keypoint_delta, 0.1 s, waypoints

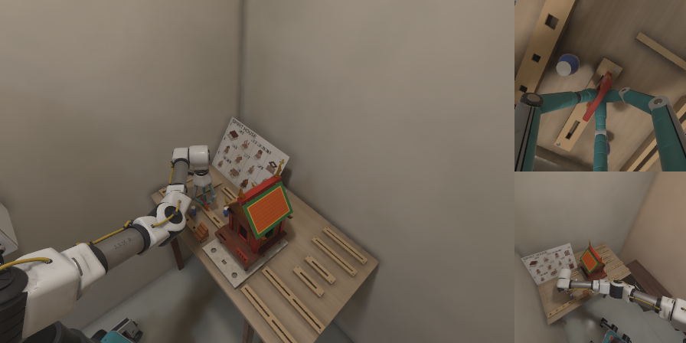R -182 979 790, 0 100 0, 74 0 67, 1, tips 0 -10 199, 4 3 199, -5 4 199. Base. Camera 1037, 5 69 72, 100 -7 0

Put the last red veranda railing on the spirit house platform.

R498472493504499503497499497t500508497i492494497m509494496 B500500500
